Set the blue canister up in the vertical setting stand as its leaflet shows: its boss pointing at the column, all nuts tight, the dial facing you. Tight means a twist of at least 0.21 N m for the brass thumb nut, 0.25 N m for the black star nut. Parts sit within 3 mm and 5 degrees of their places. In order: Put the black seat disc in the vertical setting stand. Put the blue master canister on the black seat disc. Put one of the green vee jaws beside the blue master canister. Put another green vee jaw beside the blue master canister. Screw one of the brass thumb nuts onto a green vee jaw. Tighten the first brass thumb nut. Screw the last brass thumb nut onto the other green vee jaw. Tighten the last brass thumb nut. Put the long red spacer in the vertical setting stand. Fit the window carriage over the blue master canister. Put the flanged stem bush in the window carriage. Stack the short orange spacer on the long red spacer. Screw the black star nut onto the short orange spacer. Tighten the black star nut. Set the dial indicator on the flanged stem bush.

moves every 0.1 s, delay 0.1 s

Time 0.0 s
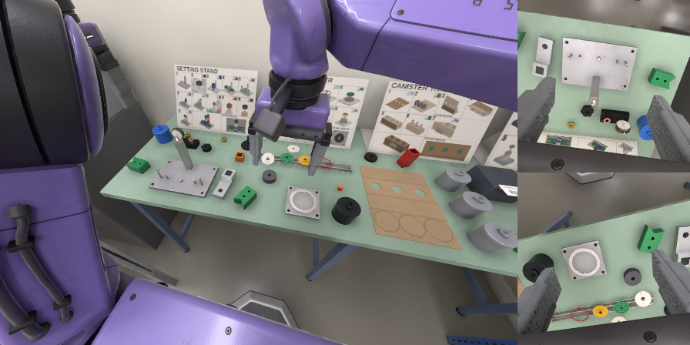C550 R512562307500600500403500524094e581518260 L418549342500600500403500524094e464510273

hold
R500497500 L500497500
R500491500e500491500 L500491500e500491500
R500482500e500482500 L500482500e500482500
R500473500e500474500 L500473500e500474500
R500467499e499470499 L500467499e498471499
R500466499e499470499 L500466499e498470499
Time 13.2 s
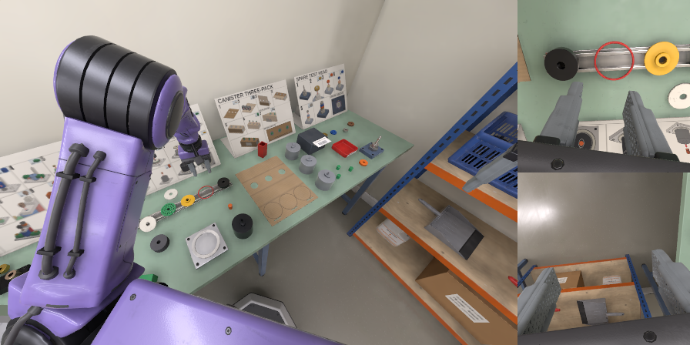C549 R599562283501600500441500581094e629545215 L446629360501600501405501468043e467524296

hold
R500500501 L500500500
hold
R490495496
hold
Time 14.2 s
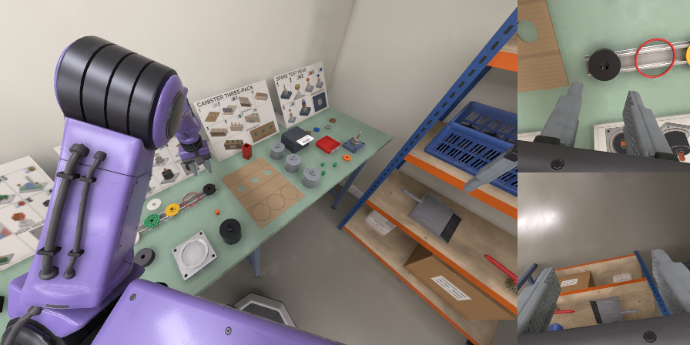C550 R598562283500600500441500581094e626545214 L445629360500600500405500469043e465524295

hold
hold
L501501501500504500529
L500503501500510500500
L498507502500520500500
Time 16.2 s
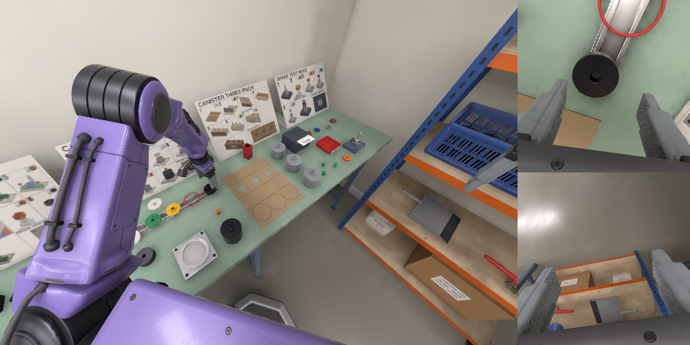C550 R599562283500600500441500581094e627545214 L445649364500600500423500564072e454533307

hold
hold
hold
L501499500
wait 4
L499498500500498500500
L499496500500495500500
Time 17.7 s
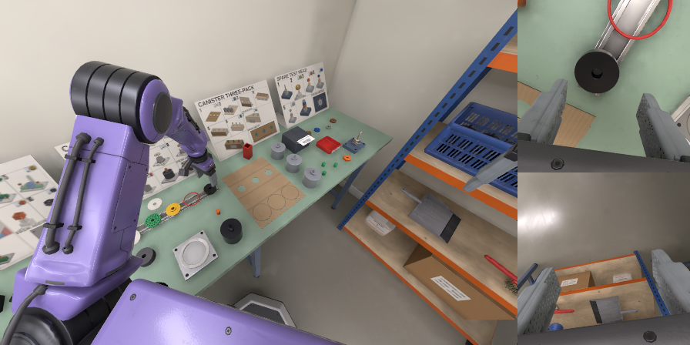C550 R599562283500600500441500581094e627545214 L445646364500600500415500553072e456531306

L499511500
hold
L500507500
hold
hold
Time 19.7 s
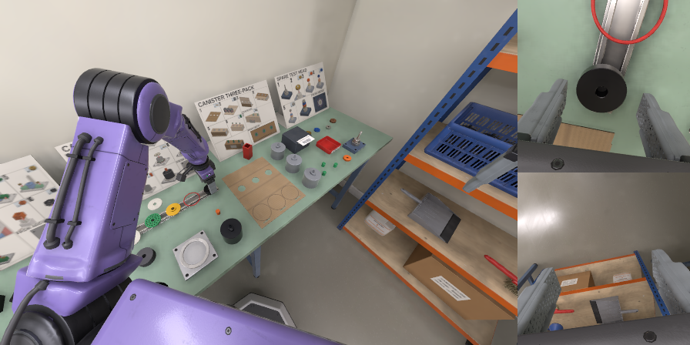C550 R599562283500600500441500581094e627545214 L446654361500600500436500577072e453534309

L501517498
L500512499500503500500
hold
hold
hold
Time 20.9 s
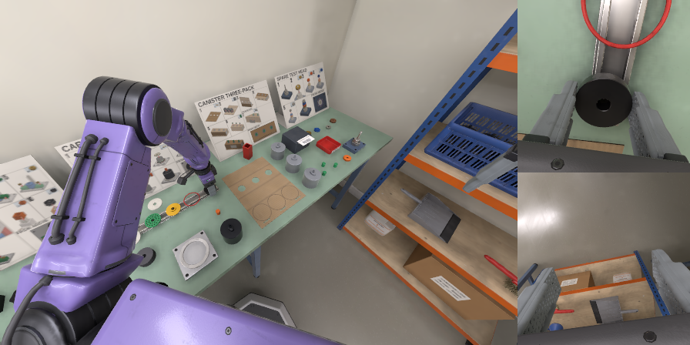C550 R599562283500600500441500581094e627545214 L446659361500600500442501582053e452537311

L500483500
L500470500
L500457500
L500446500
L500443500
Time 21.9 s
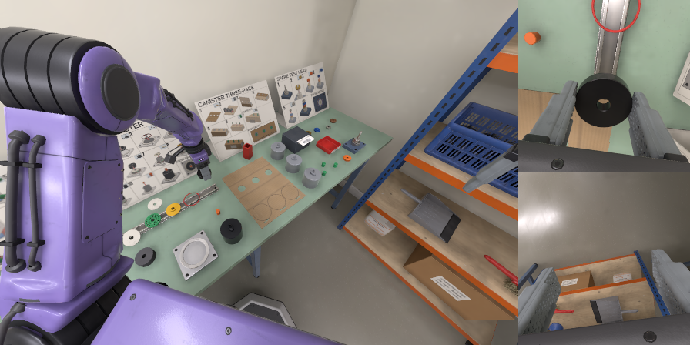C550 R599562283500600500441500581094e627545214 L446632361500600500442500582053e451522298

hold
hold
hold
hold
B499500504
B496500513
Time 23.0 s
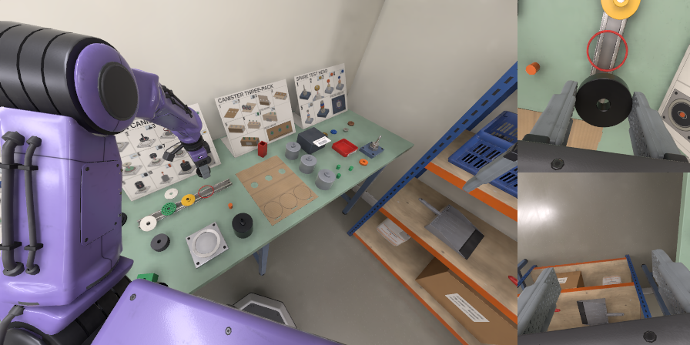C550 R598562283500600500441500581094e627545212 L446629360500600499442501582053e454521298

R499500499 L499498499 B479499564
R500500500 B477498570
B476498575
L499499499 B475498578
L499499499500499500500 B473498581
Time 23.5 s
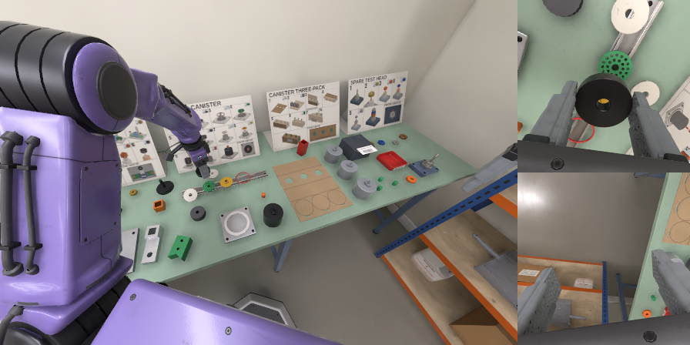C550 R598562283500600500441500581094e627545214 L446629361500600500442501582053e452520296

R500500499 B472498583
B473498584
B473498583
B473498581
B474498578
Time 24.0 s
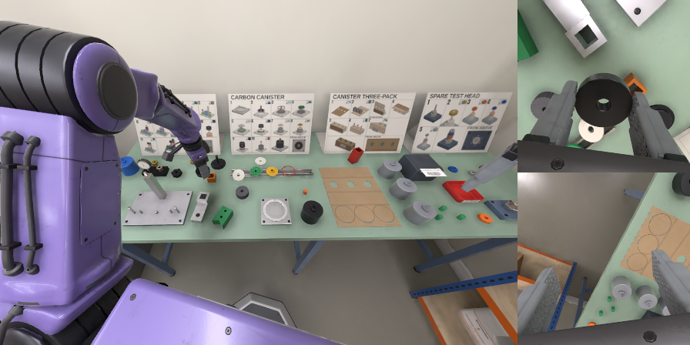C550 R598562284500600500441500581094e627545212 L446629360500600499442501581053e455520299

B476498574
B478498568
B479498561
B481498554
B484499547
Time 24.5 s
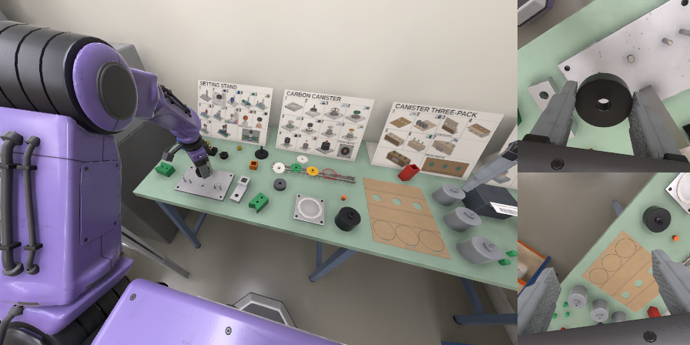C550 R598562284500600500441500581094e628545213 L446629360500600499442501581053e454520298

R501500499 L502499500 B487499538
B490499530
B493499522
R502500500 B496499512
R502500499 L502499501500501500500
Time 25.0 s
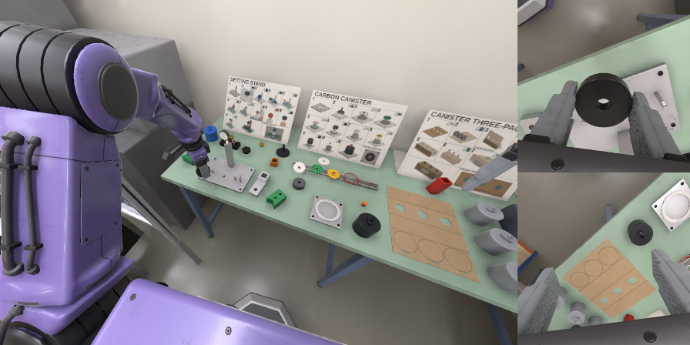C550 R598562283500600500441500581094e627545214 L446629361500600500442501581053e453521297

L502499500
hold
hold
hold
L502501504 B500500500
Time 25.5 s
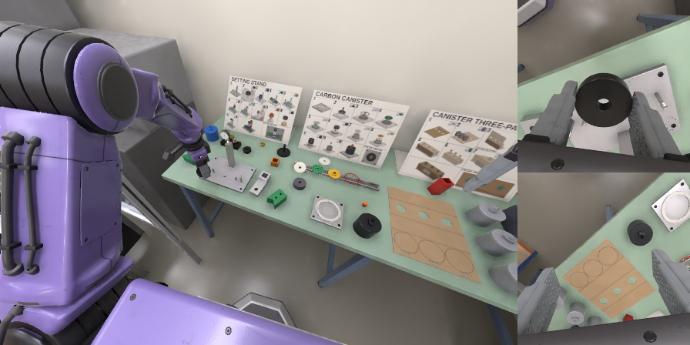C550 R599562283500600500441500581094e627545214 L446629361500600500442501582053e452521296

L507504509
L515509520500499500500
L522515530
L528522539501498500500
L531528543501498500500
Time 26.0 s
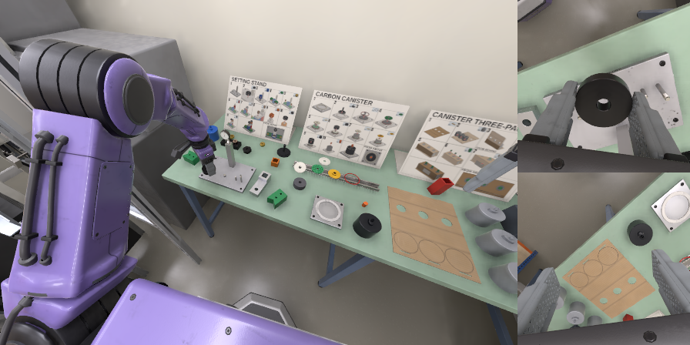C550 R599562283500600500441500581094e627545214 L451633367500600499442501581053e454525301

L528534539501498500500
L523536531501498500500
L515533520
L508525510
L503515503
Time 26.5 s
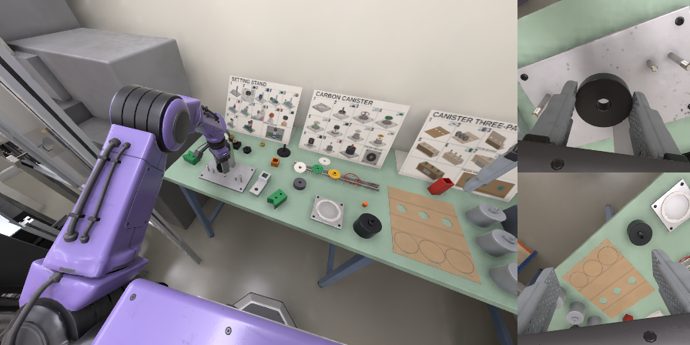C550 R599562283500600500441500581094e627545214 L460646380500600499440500580053e458541311

hold
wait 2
L500499500
hold
L499502500
L498508499
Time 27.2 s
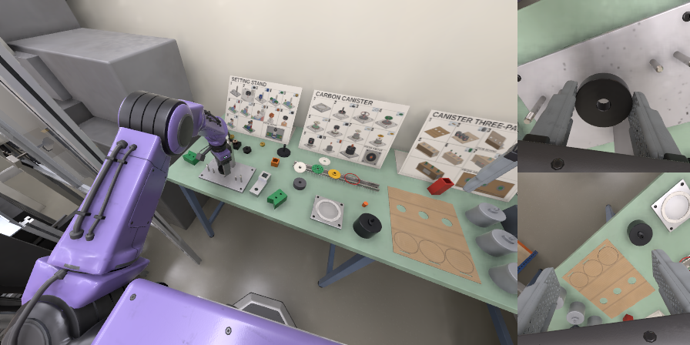C550 R599562283500600500441500581094e627545214 L461649381500600500440500580053e458544313

L497514499
L497519499
L498519499
L498517499
L499514500
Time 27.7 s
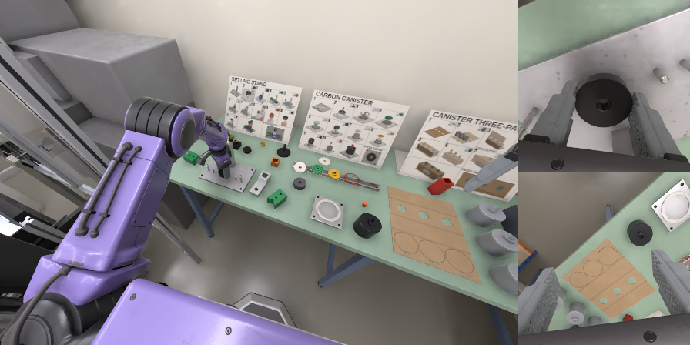C550 R599562283500600500441500581094e627545214 L460655380500600500440500580053e458547315

L500512500
L500509500
hold
hold
hold
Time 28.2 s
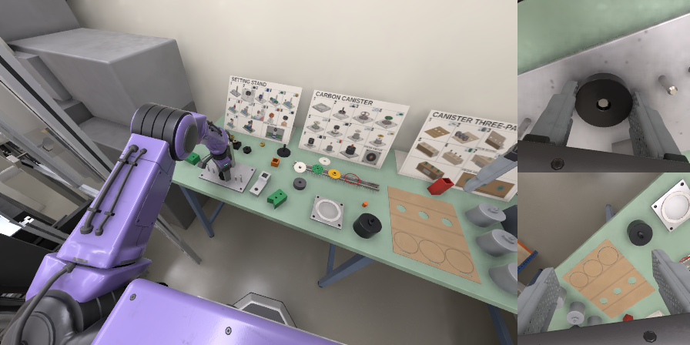C550 R599562283500600500441500581094e627545214 L460659381500600500440500580053e458550316

hold
hold
hold
L500499499
hold
hold
hold
L500500500500500500511
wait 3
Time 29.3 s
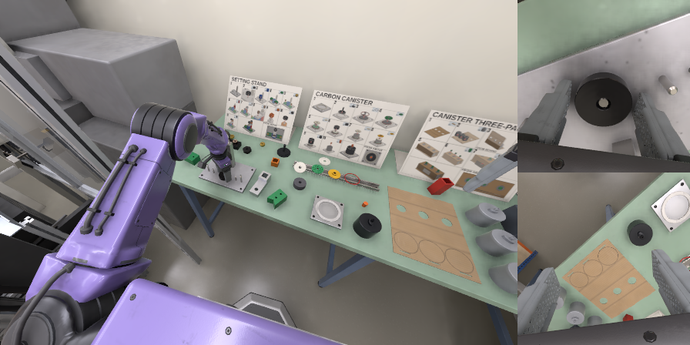C550 R599562283500600500441500581094e627545214 L460659381500600500440500580064e458550316

L499499500
L499494499
L499487499e504492496
L498473500500499500500
L496459501500497501500
L487449502500491500500
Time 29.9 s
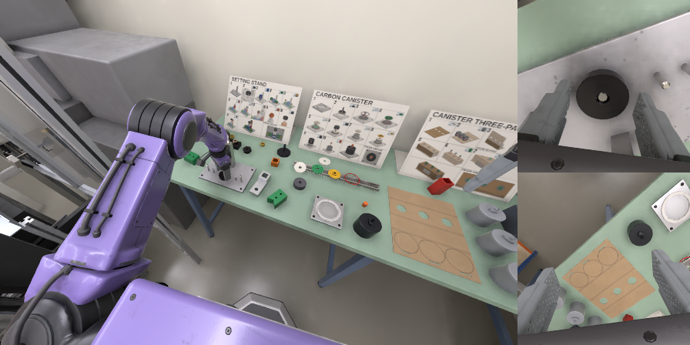C550 R599562283500600500441500581094e627545214 L459656380500600500439500580064e458548315

L476447503500485500500
L464455505499479500500
L457466507499474500500
L452476508499471500500
L452482508500471500500
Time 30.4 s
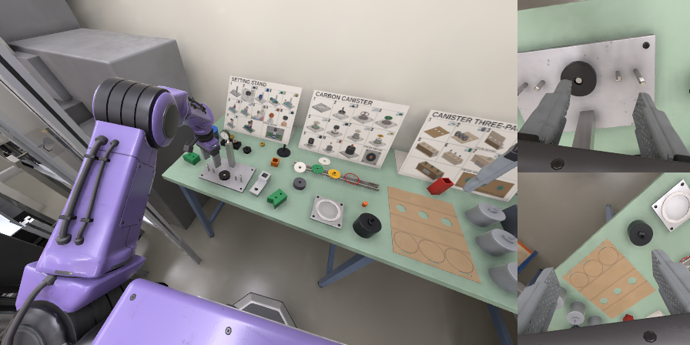C550 R599562283500600500441500581094e627545214 L449637382500600500424500565064e454538311

L454484507500472500500
L458486506500474500500
L467489505500480500500
L476492504500486501500
L486496502500492501500
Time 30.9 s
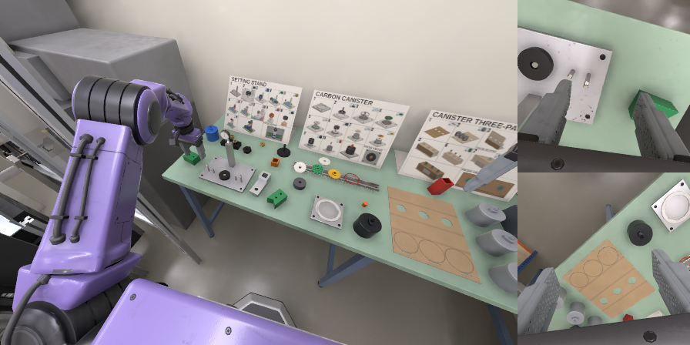C550 R599562283500600500441500581094e627545214 L431630385500600500405500531064e447537312

hold
hold
hold
hold
hold
B503500499
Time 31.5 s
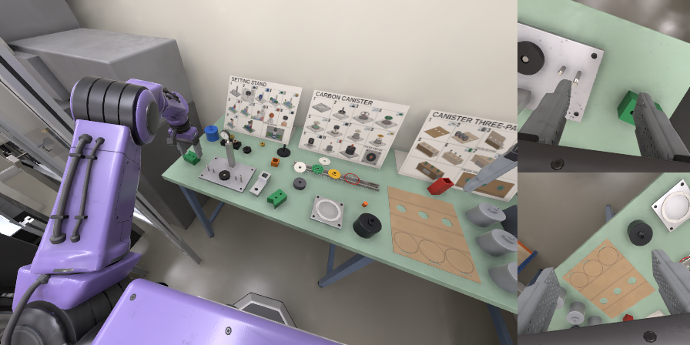C550 R599562283500600500441500581094e627545214 L429630385499600500403499526064e446538312

B512500498
B525500495
B538500493
B548500491
B556500490
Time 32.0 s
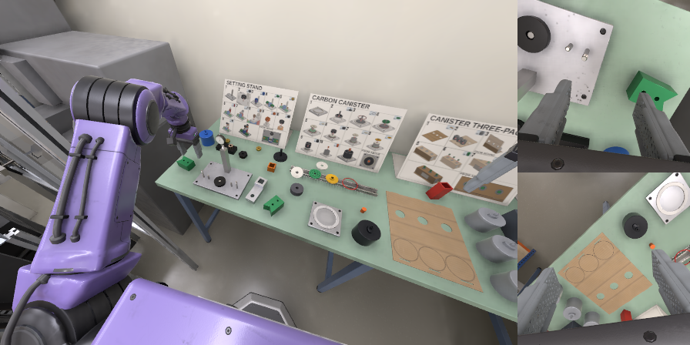C549 R599562283500600501441500581094e627546213 L429629386500600500403499526064e445538311

B562499488
B564499487
B563499488
B559500489
B553500489
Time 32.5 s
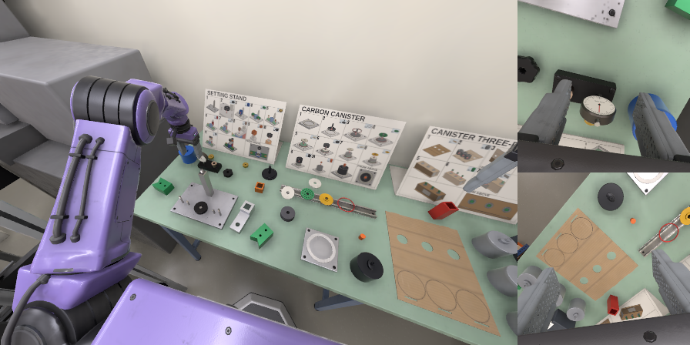C550 R599562283500600500441500581094e626545211 L429630385499600500403499526064e445538308

B543500491
B532500492
B518500496
hold
hold
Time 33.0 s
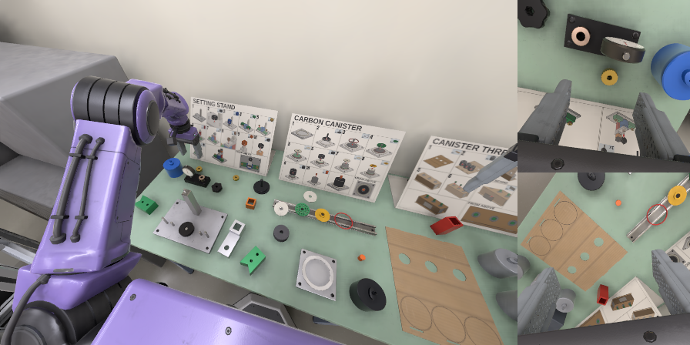C550 R598562283500600499441500581094e627545213 L428630385499600499403499526064e445538310

hold
hold
hold
hold
hold
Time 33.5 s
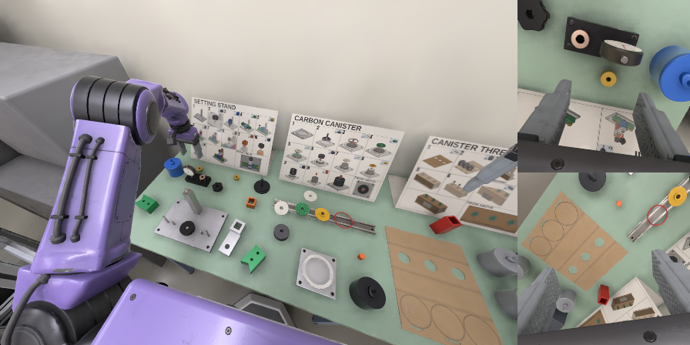C550 R599562283500600500441500581094e627545214 L429630385499600500403499526064e446538312

hold
L494500500500496500500
L486501502500492500500
L472502505500483500500
L459503507500475500500
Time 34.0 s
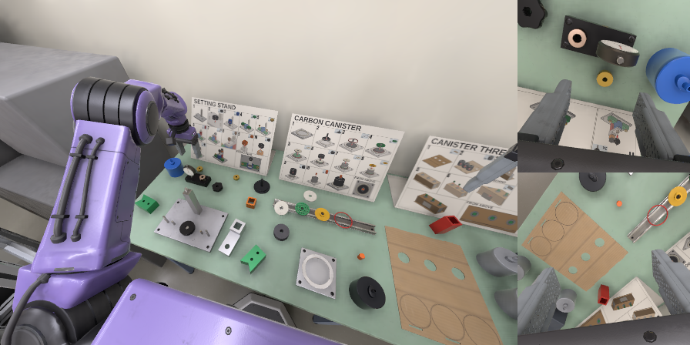C550 R599562283500600500441500581094e627545214 L426630386499600500402499521064e445538313

L447504508500467500500
L439506508501463500500
L440510508501463500500
L446515507501467500500
L463518505500477500500
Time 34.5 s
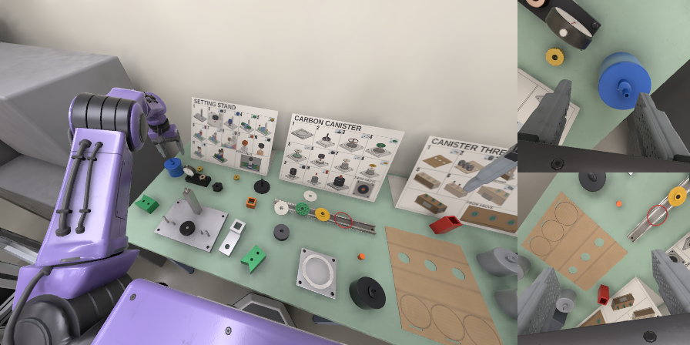C550 R599562283500600500441500581094e627545214 L405632389500600500403500476064e436545316

L480519503
L492513501
L498507500
hold
hold
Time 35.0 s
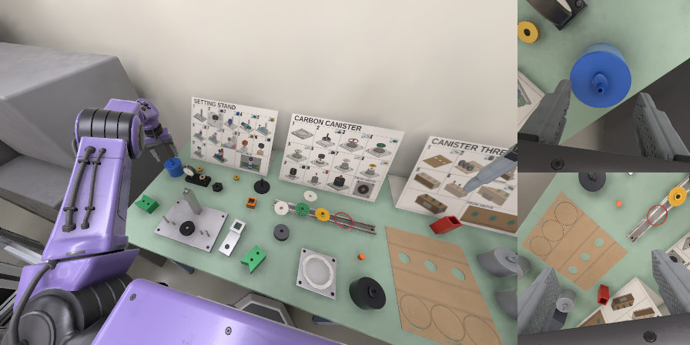C550 R599562283500600500441500581094e627545214 L398638390500600500408500461064e430553318

hold
hold
L500505501501500500530
L501511501
L502522501
L502530502
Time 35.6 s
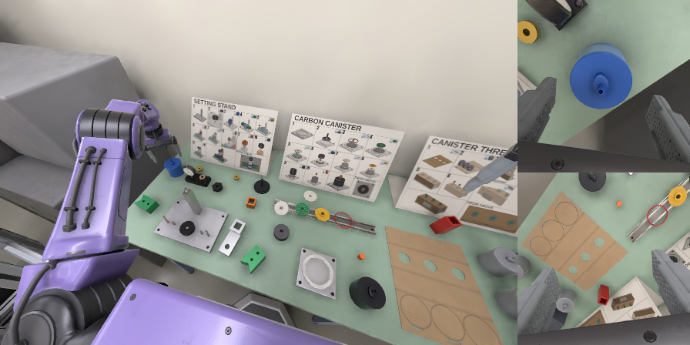C550 R599562283500600500441500581094e627545214 L398639390500600500408500461094e430554318

L502535502
L501535502
L500530500
L500522500
L500513499
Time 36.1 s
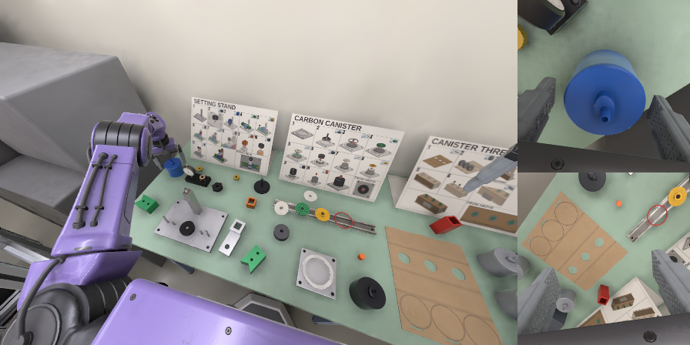C550 R599562283500600500441500581094e627545214 L399652391500600500408500461094e429562320

L500506500
hold
hold
hold
L500500500500500500473
hold
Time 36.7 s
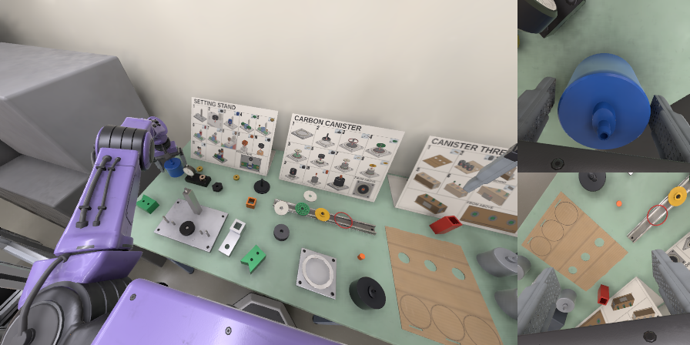C550 R599562283500600500441500581094e627545214 L399655391500600501408500461094e429564321

hold
hold
L500499500
L500494500
L500485500
L501470499e507479496
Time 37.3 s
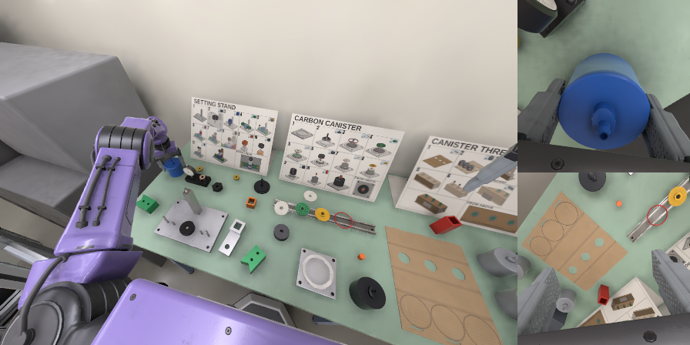C550 R599562283500600500441500581094e627545214 L399655390500600500408500461077e429564321

L502456496500502500500
L506444489500505500500
L510439481500510500500
L516443470499516500500
L520450460499521500500
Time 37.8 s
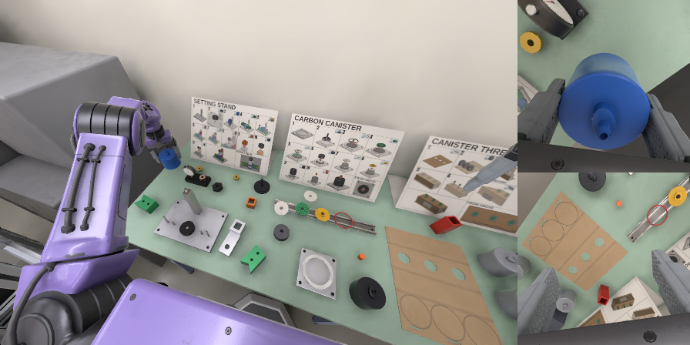C550 R599562283500600500441500581094e627545214 L401636387500600501405500468077e432550317

L525460453499525500500
L528467450499527500500
L532471453499528500500
L536473458499529500500e521461462
L542474467499529500500
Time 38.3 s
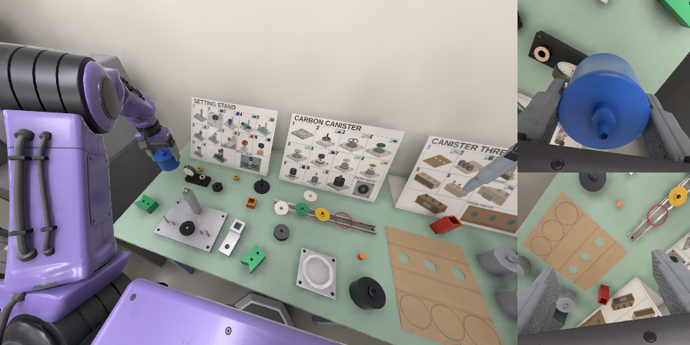C550 R599562283500600500441500581094e627545214 L411621370500600501400500501077e440526304

L548474475498529500500
L553474483498529500500
L556474489499529500500
L556475493499527500500
L552477494500525500500
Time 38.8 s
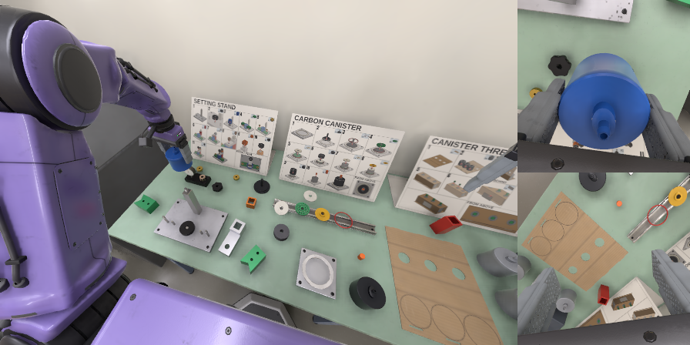C550 R599562283500600500441500581094e627545214 L431610361500600500408500540077e448516291

L541482496500520500500
L529487497500515500500
L517493498
hold
hold
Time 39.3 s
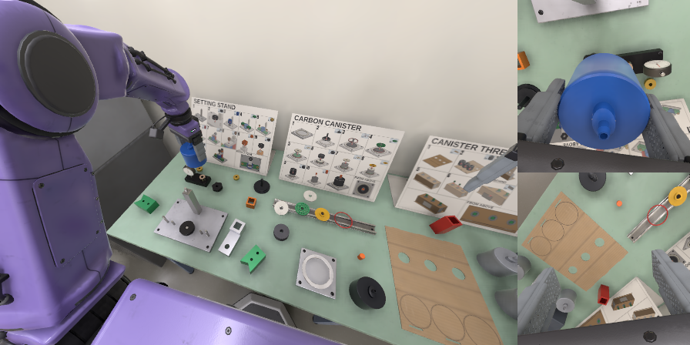C550 R599562283500600500441500581094e627545214 L444604360500600500420499560077e452513285

L501499500
hold
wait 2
B500500501
B498500508
B493500522
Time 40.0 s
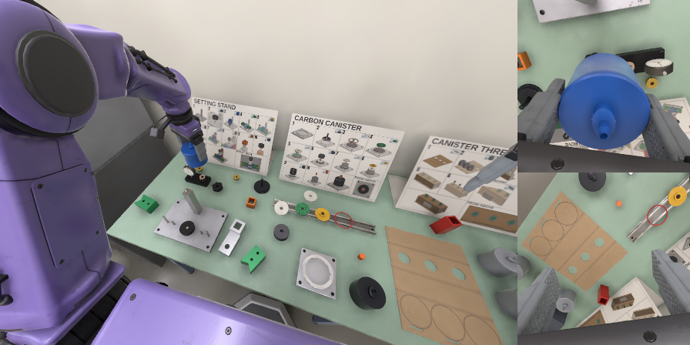C550 R599562283500600500441500581094e627545214 L445604360500600500420500560077e452512285

L498499499 B489500538
R497499499 L496499498500500499500 B485499552
B482499563
B479499570
L499499499 B478499573
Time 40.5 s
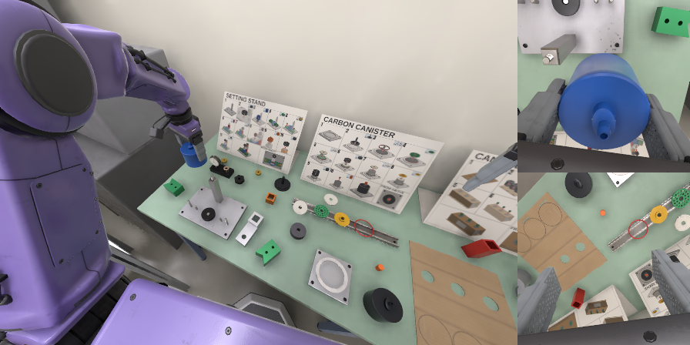C550 R598562283500600500441500581094e627545214 L444604360500600500420500560077e452512285

B478499573
R501500499 B480499569
B482499561
B485499549
B490499534
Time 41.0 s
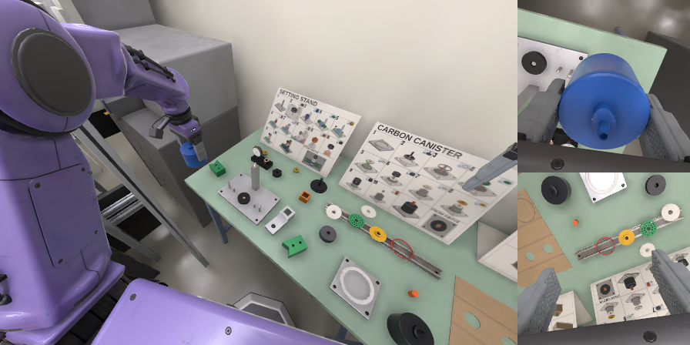C550 R598562284500600500441500581094e627545215 L444604360500600500420500560077e452512285

R502500500 L502500501 B495500518
R503501500 L503500501 B497500501
R503501500 L504500501 B494500484
B489500466
R501499495 L502498498 B483500451
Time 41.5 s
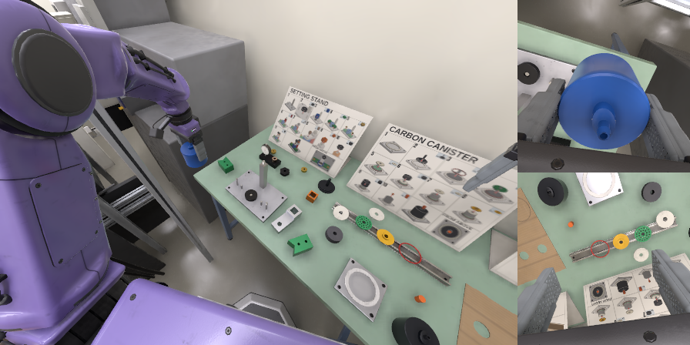C550 R599562283500600499441500581094e627545215 L445605360500600500420501560077e451512283

B478501439
R501499494 L502498497 B476501432
B475501430
B476501433
B479501440
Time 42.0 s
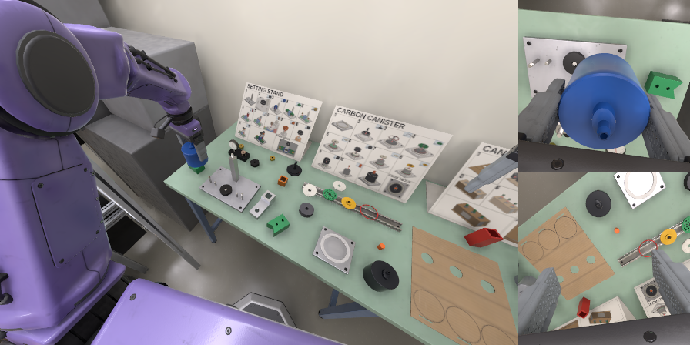C550 R599562283500600500441500581094e627545219 L445604360500600500420500560077e450513285

B483501452
L498500501 B488500468
R499500502 L498500501 B494500485
R498500504 L497501502
hold
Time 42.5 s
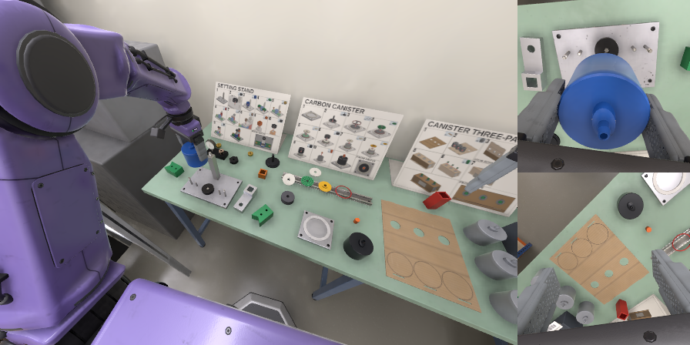C549 R599562283500600500441500581094e627546215 L445604360500600500420500560077e452513286

hold
L500499499
hold
hold
hold
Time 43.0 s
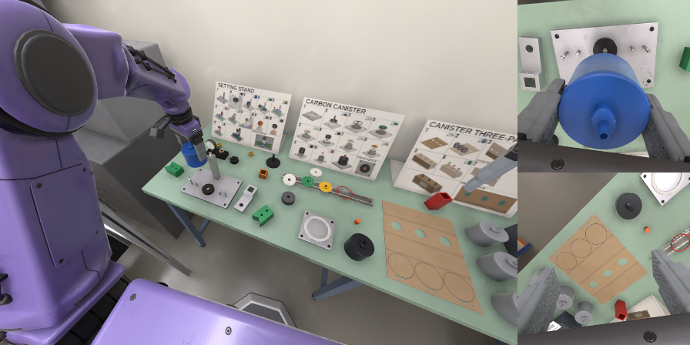C550 R599562283500600500441500581094e627545214 L445604360500600500420500560077e452513285

hold
hold
hold
hold
L500505499
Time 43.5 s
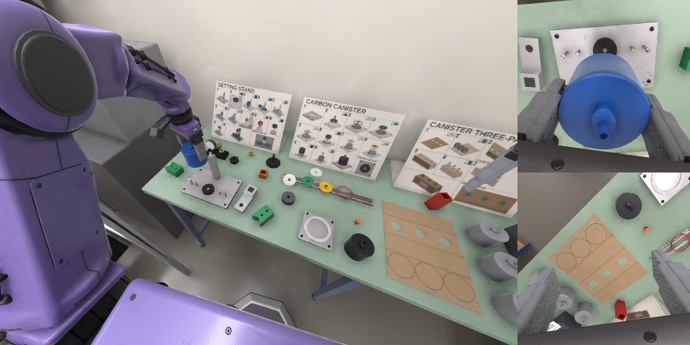C550 R599562283500600500441500581094e627545214 L445604360500600500420500560077e452512285

L500512500
L499526500
L499539501
L499551500
L499558500
